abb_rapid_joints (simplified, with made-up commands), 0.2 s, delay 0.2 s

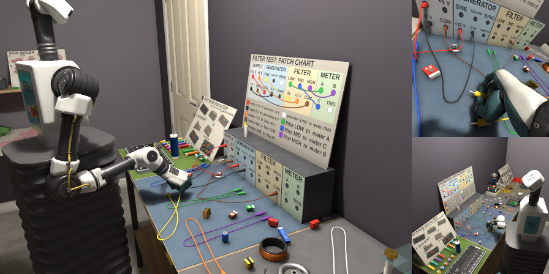R joints -25 1 121 -19 -60 60, 326 -275 17, 24 21 -95, 66 -75 0, 0, tips 17 35 106, 20 56 108, 6 45 63, -10 41 57, -21 40 52. Torso joints 446. Base. Camera -386 -1209 637, 64 70 -32, 73 -69 -3
MoveAbsJ [-24.7,1.2,121.1,-18.8,-60.4,59.8], v10, fine, tool0;
g_MoveTo 0.3;
Set_thumb [17.1,35.1,105.8];
Set_index [20.2,55.8,107.6];
Set_middle [6.5,44.9,63.5];
Set_ring [-10.1,41.2,57.1];
Set_little [-21.4,40.4,51.8];
Set_torso [445.7];
Set_base [0.0,0.0,0.0];

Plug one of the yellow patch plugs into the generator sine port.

MoveAbsJ [-11.1,1.4,120.9,-18.8,-78.8,68.5], v300, fine, tool0;
g_MoveTo 0.0;
Set_thumb [19.2,44.8,100.8];
Set_index [19.7,47.7,103.0];
Set_middle [6.5,44.8,63.4];
Set_ring [-10.3,43.5,55.6];
Set_little [-21.6,42.0,51.0];
Set_base [0.0,0.1,0.0];
